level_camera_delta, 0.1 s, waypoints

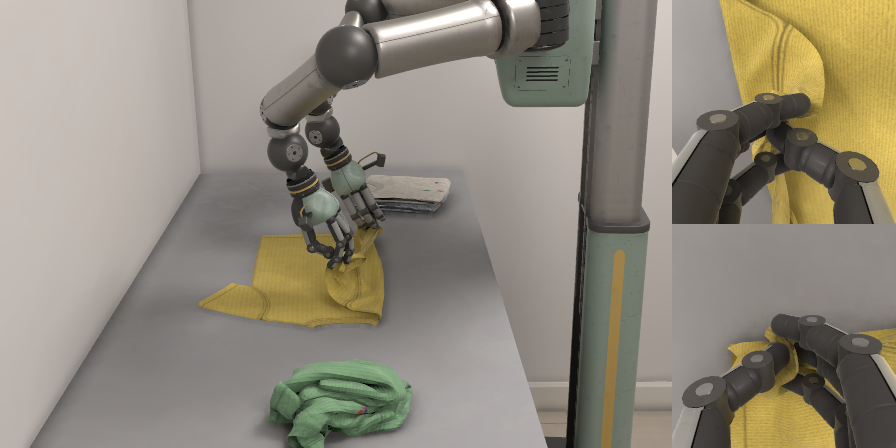R 60 702 2006, 45 90 -1, -2 0 -100, 1, tips 0 -5 143, 23 1 144, 0 14 148, -23 1 144. L -18 673 1706, 36 93 2, -90 35 25, 0, tips 0 -3 140, 23 8 141, 0 -16 149, -23 8 140. Base. Camera 763, -1 33 94, 100 3 0

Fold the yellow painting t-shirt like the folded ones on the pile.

R515495500500500501499t500509496i500501500m500488495r500500501 L515490500498495503500t500486490i500500500m500525490r500499501 B500500500
